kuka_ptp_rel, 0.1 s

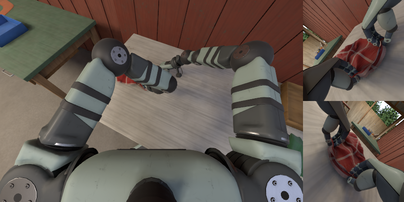R joints 104 14 25 70 -15 -27 -65, 586 -71 811, -5 10 -99, 42 91 7, 0, tips 15 36 101, 18 48 104, 3 49 103, -11 48 102. L joints 108 -18 47 90 73 10 58, 498 13 811, 12 -3 -99, -77 -63 -7, 2, tips 14 -36 101, 18 -49 104, 3 -51 104, -10 -50 102. Torso joints 689. Base. Head 0 64. Camera 116 -2 1401, 44 0 -90, 0 -100 0

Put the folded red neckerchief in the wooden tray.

R: PTP_REL {A1 -0.17, A2 -0.19, A3 0.09, A4 -0.30, A5 0.04, A6 -0.05, A7 0.10}
R: SET_middle({middle_x -0.1, middle_y -1.2, middle_z -0.1})
L: PTP_REL {A1 0.08, A2 0.17, A3 -0.03, A4 0.08, A5 -0.09, A6 0.02, A7 -0.12}
L: GRIP(0.0)
L: SET_thumb({thumb_x 0.2, thumb_y -1.1, thumb_z -0.6})
L: SET_index({index_x -0.5, index_y 0.9, index_z -0.1})
L: SET_ring({ring_x 0.0, ring_y 1.2, ring_z 0.0})
